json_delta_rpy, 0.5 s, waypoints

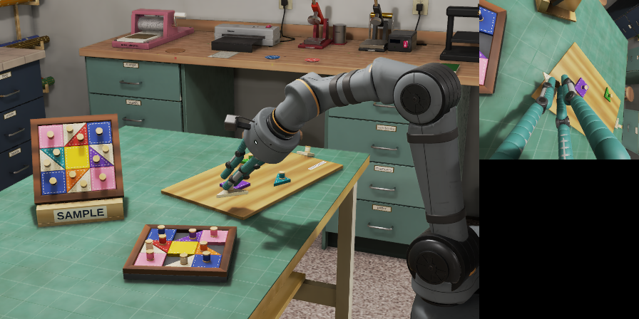R 575 6 80, 65 -22 -73, 69 -23 68, 16. Camera 7 1317 641, 36 -87 -34, -93 -38 -2

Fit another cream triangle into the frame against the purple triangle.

{"arm": {"position": {"x": 26.8, "y": 127.2, "z": 5.2}, "rotation": {"roll": 0.1, "pitch": -0.2, "yaw": 18.2}, "grip": 0.00}}
